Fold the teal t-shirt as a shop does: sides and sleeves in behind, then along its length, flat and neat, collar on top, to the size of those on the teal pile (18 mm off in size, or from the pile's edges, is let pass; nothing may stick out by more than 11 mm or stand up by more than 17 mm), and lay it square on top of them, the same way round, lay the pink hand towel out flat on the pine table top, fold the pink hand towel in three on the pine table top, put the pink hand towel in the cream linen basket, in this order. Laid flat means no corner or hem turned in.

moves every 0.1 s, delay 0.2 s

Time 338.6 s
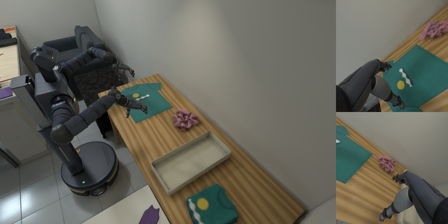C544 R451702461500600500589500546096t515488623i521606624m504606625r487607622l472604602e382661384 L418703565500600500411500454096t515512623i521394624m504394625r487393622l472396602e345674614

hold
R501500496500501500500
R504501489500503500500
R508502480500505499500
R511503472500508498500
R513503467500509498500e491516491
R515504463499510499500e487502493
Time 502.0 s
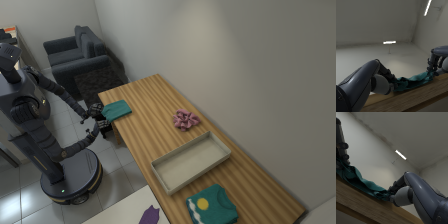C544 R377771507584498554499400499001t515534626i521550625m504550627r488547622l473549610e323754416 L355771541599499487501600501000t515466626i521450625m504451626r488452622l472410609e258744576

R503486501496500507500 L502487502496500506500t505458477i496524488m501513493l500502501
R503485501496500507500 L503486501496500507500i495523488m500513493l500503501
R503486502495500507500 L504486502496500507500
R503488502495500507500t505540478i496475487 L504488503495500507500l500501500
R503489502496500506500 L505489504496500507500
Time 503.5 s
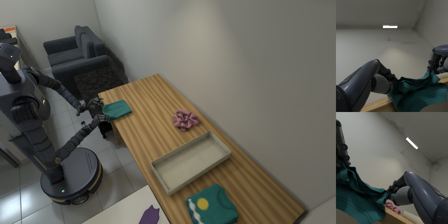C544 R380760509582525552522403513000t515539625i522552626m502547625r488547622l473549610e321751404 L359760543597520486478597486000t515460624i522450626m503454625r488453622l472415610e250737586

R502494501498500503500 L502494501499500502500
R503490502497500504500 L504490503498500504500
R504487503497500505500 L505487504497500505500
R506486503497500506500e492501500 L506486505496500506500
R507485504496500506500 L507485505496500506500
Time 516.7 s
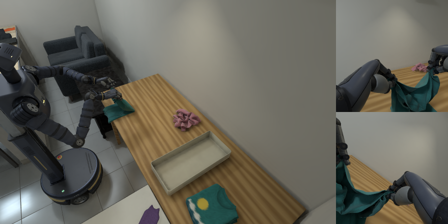C544 R408723527546584529571446545000t515540624i522552626m502547625r488547622l473549610e352742437 L387723561570565469429555455000t512456623i522450626m502450628r488453622l472414610e266709605

R518492512494500509500e527471513 L518492511494500509500
R519493510494500509500e523472515 L518493512494500509500
R519494511495500509500e521473515 L518494512495500509500
R518494512495500509500e521470513 L518494512495500509500
R517495511495500508500e519469511 L517495511495500509500
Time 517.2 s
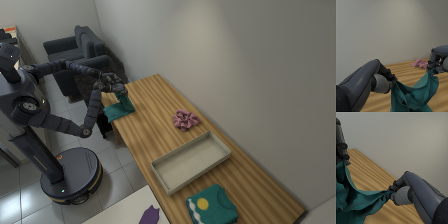C544 R418719533530593519579464550000t515540624i522552626m502547625r488547622l473549610e365729447 L396719567558571461422536449000t512456623i522450626m502450628r488453622l472414610e275697607

R516496510496500507500e516471509 L516497509495500508500
R513498507497500505500 L512498508496500506500m503515491
R509498505498500504500 L508498506498500504500e508490498
R504499503 L504499503e504494499
R501499501 Lt508467481e501496500
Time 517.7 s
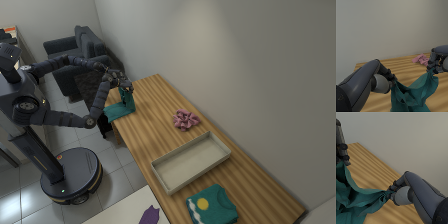C544 R426717538517598511583480553000t515540624i522552626m502547625r488547622l473549610e374714454 L405718572547575454417519447000t512456623i522450626m502449628r488453622l472414610e285686606

hold
hold
hold
R500500500499500500500
hold
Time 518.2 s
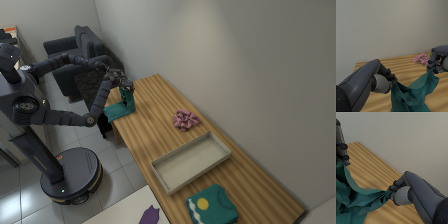C544 R427717539515598510583482553000t515540624i522552626m502547625r488547622l473549610e374712455 L406717573546576453417518447000t512456623i522450626m503449628r488453622l472414610e286684606

hold
hold
hold
R505505503500500501500 L506505503499500501500
R511510507499500502500 L511510507498500502500
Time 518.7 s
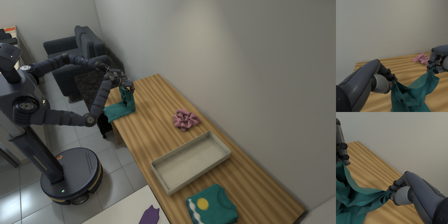C544 R427717539515599509583483553000t515540624i522552626m502547625r488547622l473549610e374712455 L406717573546576453417518447000t512456623i522450626m503449628r488453622l472414610e286684606

R514512509498500503500 L513513509498500503500
R513512509498500503500 L514512508498500503500
R512512508499500502500 L513511508498499502500
R511511507499500502500 L511511507499499502500
R507506504 L507507504
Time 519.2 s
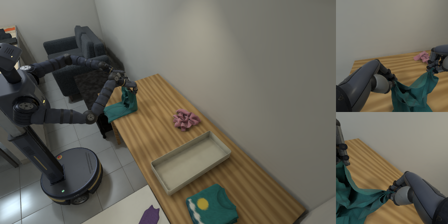C544 R433722543510599507584488553000t515540624i522552626m502547625r488547622l473549610e374709460 L411722577543576451416513447000t512456623i522450626m503449628r488453622l472414610e291685604

L502502502
hold
hold
hold
R500501500
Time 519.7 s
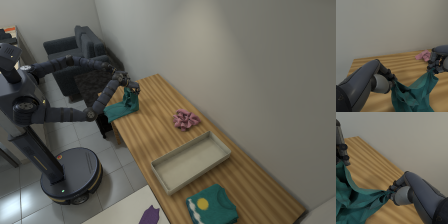C544 R436725545509599506584490553000t515540624i522552626m502547625r488547622l473549610e374707463 L414726579542576450416511446000t512456623i522450626m503449628r488453622l472414610e294686602

hold
R500501500
hold
hold
hold
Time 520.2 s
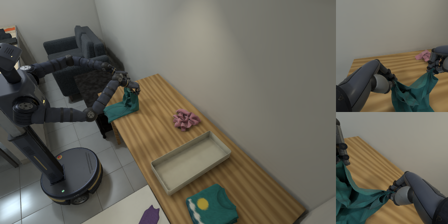C544 R436726545509599506584489553000t515540624i522552626m502547625r488547622l473549610e374708463 L414726579542576451416511446000t512456623i522450626m503449628r488453622l472414610e294686602

hold
R499499499 L499500499 B501500500
R498499498 L498500499 B502500500
R497500498 L497500499 B503500500
R497501498 L496500498 B504500500
R496500498 L495500498 B505500500
R495500497 L495500498 B506500500
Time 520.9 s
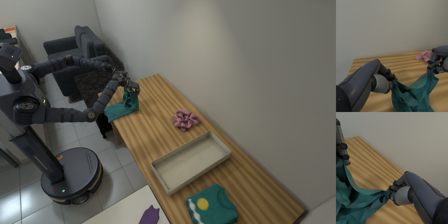C544 R436726544509599506584489553000t515540624i522552626m502547625r488547622l473549610e375708462 L414725578542576451416511446000t512456623i522450626m503449628r488453622l472414610e294686602

R494500497 L494500496 B507500500
R493500496 L493500496 B508500500
R492500496 L492500496 B509500500
R491500496 L491500496 B509500500
R490500495 L491500495 B510500500
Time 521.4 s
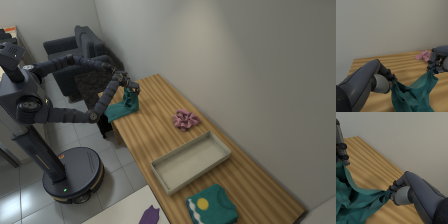C544 R436726544509599506584489553000t515540624i522552626m502547625r488547622l473549610e377711462 L414726579542576451417511446000t512456623i522450626m503449628r488453622l472414610e295686605

R490499494 L490499494e493497504 B511500500
R490500494 L489500494 B512500500
R489500495 L489500494 B513500500
R488500494 L488500494 B513500500
R488500494 L488500494 B514500500
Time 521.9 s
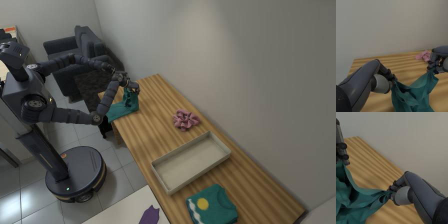C544 R436726544509599506584489553000t515540624i522552626m502547625r488547622l473549610e382714461 L414726578542576451417511446000t512456623i522450626m503449628r488453622l472414610e295686610

R487500493 L487500493 B515500500
R487500493 L487500493 B515500500
R486501493e500504491 L487500493 B515500500
R486499493 L485500493 B516500500
R486499492 L485500492 B516500500
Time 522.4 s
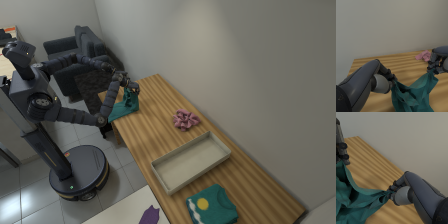C544 R436726544509599506584489553000t515540624i522552626m502547625r488547622l473549610e388718461 L414726578542576451417511446000t512456623i522450626m503449628r488453622l472414610e297687616

R485500493 L486500492 B516500500
R485500492 L485500492 B516500500
R485500492 L485500491 B517500500
R485500492 L485500492e491497503 B517500500
R485500493 L485499492e491496503 B517500500
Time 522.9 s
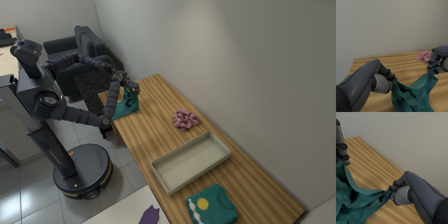C544 R436726544509599506584489553000t515540624i522552626m502547625r488547622l473549610e395721461 L414726578542576451417511446000t512456623i522450626m503449628r488453622l472414610e299689622

R485501492 L485499492e489501503 B517500500
R485500492 L485500492 B517500500
R485499492 L485500493 B516500500
R485500492 L485500492 B516500500
R486500493 L485500492 B516500500
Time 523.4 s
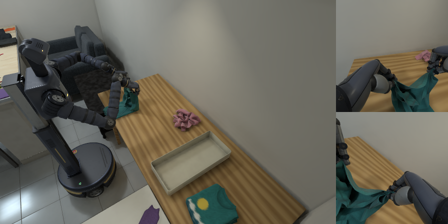C544 R436726544509599506584489553000t515540624i522552626m502547625r488547622l473549610e401725462 L414726579542576451417511446000t512456623i522450626m503449628r488453622l472414610e302689628

R486500493 L486500493 B516500500
R486500493 L487500493 B515500500
R487500493 L487500493 B515500500
R487499493 L487500493 B515500500
R488500494 L488500493 B514500500
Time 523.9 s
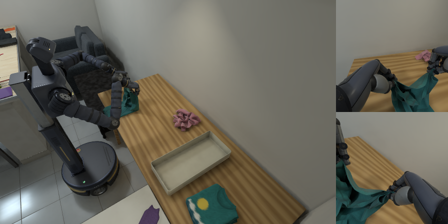C544 R435726544509599506584489553000t515540624i522552626m502547625r488547622l473549610e407728463 L414726579542576451417511446000t512456623i522450626m503449628r488453622l472414610e305690633

R489501494 L488500494 B513500500
R489500494 L488499494 B512500500
R489499494 L489499494e495496501 B512500500
R489499495 L490500494 B511500500
R491500495 L491500495 B510500500
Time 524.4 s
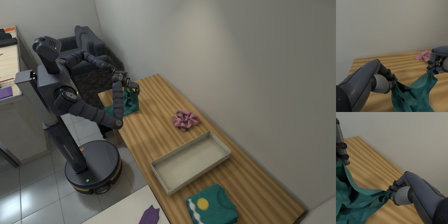C544 R436726544509599506584489553000t515540624i522552626m502547625r488547622l473549610e413730465 L414725578542576451417511446000t512456623i522450626m503449628r488453622l472414610e307691637

R492500495 L491501496 B510500500
R492499496 L492500496 B509500500
R493500497 L494500496 B508500500
R494500497 L494500496 B507500500
R495500497 L494499497 B506500500
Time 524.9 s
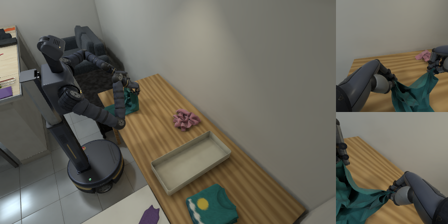C544 R436726544509599506584489553000t515540624i522552626m502547625r488547622l473549610e417731466 L414726579542576451416511446000t512456623i522450626m503449628r488453622l472414610e310691640

R495500498 L495499498 B504500500
R496500498 L497500498 B504500500
R497499498 L497500499
R499500499 B502500500
L499500499
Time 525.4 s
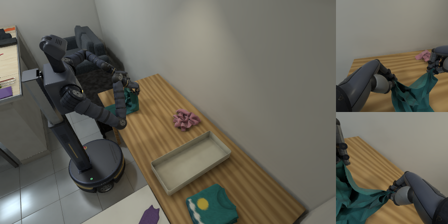C544 R436726544509599506584489553000t515540624i522552626m502547625r488547622l473549610e418732467 L414726578542576451417511446000t512456623i522450626m503449628r488453622l472414610e311691641

R499500500
hold
hold
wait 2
R503502502499500501500 L503502502499500501500
R506505504499500502500 L506505504499500502500
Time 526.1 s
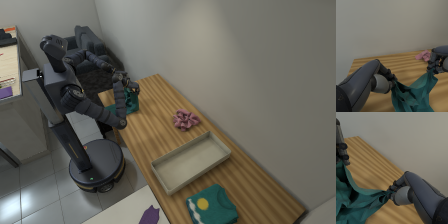C544 R436726544509599506584489553000t515540624i522552626m502547625r488547622l473549610e419732467 L414726578542576451416511446000t512456623i522450626m503449628r488453622l472414610e311691641

R510508506498500503500 L510509506498500503500
R513511507497500505500 L512511508497500505500
R515513509497500506500 L514513509497500506500
R516515510497500505500 L516514510496500506500
R516515510496500505500 L516515510496500506500
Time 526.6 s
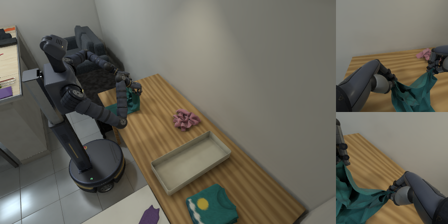C544 R440729547504600502584496554000t515540624i522552626m502547625r488547622l473549610e419731469 L418729581538577448416505446000t512456623i522450626m503449628r488453622l472414610e314691641

R516514510496500506500 L516515510496500506500
R516514510497500506500 L516515511496500506500
R516515510497500505500 L516515510497500505500
R516515510497500505500 L516515510497500505500e516498497
R516516510496500506500e508489508 L516516510496500506500
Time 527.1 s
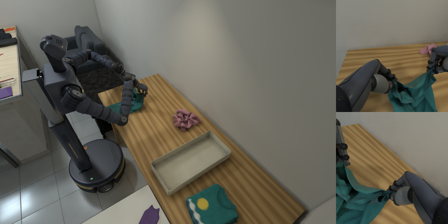C544 R448738552492600495584509553000t515540624i522552626m502547625r488547622l473549610e420729474 L426738586529576442416491447000t512456623i522450626m503449628r488453622l472414610e321691640

R516516510496500506500e512484506 L516515510496499506500
R517515510497500505500e512483506 L516515510497499506500
R516515510497500505500e510483508 L516515510497500506500
R515515510497500506500 L515516510497500506500
R516516510497500506500 L515516510497500506500
